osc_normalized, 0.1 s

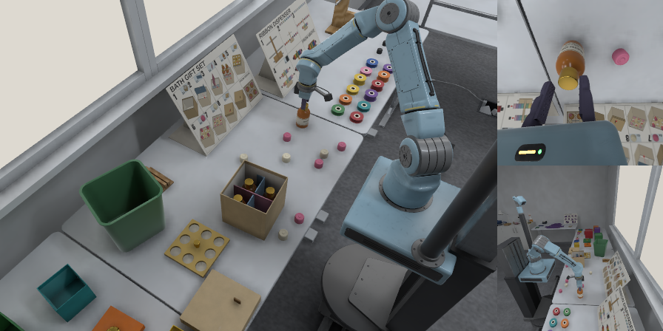R 524 -201 116, 1 0 -100, -18 98 -1, 41. Base. Camera 101 884 1093, 34 -55 -76, -85 -53 1

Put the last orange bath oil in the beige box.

[-0.001, -0.008, -0.015, 0.000, 0.000, 0.000, -0.13, 0.000, 0.000, 0.000]
